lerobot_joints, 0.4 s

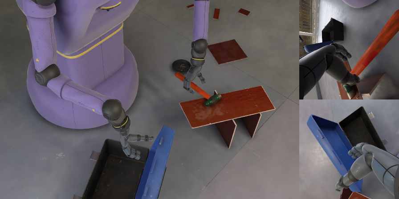R joints 35 17 -13 90 24 -69 147, 660 -247 388, 69 54 -48, -26 -43 -86, 83, tips 17 -11 104, 26 92 107, 7 92 107. L joints 63 39 -95 68 77 -10 -86, 541 252 230, 50 16 -85, 17 94 28, 57, tips 17 -4 106, 26 -77 107, 7 -77 107. Torso joints 15. Camera 1210 -840 1622, -43 48 -76, 74 68 2
{"right_j1.pos": 35.4, "right_j2.pos": 17.2, "right_j3.pos": -12.9, "right_j4.pos": 89.9, "right_j5.pos": 23.8, "right_j6.pos": -68.6, "right_j7.pos": 146.6, "right_grip.pos": 100, "right_thumb_x.pos": 16.5, "right_thumb_y.pos": -10.9, "right_thumb_z.pos": 104.2, "right_index_x.pos": 26.3, "right_index_y.pos": 91.6, "right_index_z.pos": 107.1, "right_middle_x.pos": 7.2, "right_middle_y.pos": 91.6, "right_middle_z.pos": 107.1, "left_j1.pos": 63.3, "left_j2.pos": 38.7, "left_j3.pos": -95.3, "left_j4.pos": 68.3, "left_j5.pos": 77.2, "left_j6.pos": -10.0, "left_j7.pos": -85.9, "left_grip.pos": 69, "left_thumb_x.pos": 17.1, "left_thumb_y.pos": -3.9, "left_thumb_z.pos": 105.7, "left_index_x.pos": 26.3, "left_index_y.pos": -76.9, "left_index_z.pos": 106.8, "left_middle_x.pos": 7.2, "left_middle_y.pos": -76.9, "left_middle_z.pos": 106.8, "t1.pos": 14.8}

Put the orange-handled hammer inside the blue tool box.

{"right_j1.pos": 31.1, "right_j2.pos": 23.2, "right_j3.pos": -15.8, "right_j4.pos": 97.2, "right_j5.pos": 24.8, "right_j6.pos": -67.4, "right_j7.pos": 137.8, "right_grip.pos": 100, "right_thumb_x.pos": 16.6, "right_thumb_y.pos": -11.4, "right_thumb_z.pos": 103.9, "right_index_x.pos": 26.3, "right_index_y.pos": 92.0, "right_index_z.pos": 107.0, "right_middle_x.pos": 7.2, "right_middle_y.pos": 91.0, "right_middle_z.pos": 106.9, "left_j1.pos": 57.1, "left_j2.pos": 34.4, "left_j3.pos": -84.1, "left_j4.pos": 57.4, "left_j5.pos": 106.8, "left_j6.pos": -14.6, "left_j7.pos": -123.2, "left_grip.pos": 54, "left_thumb_x.pos": 17.0, "left_thumb_y.pos": -10.1, "left_thumb_z.pos": 105.7, "left_index_x.pos": 26.3, "left_index_y.pos": -69.1, "left_index_z.pos": 106.8, "left_middle_x.pos": 7.2, "left_middle_y.pos": -69.1, "left_middle_z.pos": 106.8, "t1.pos": 15.0}
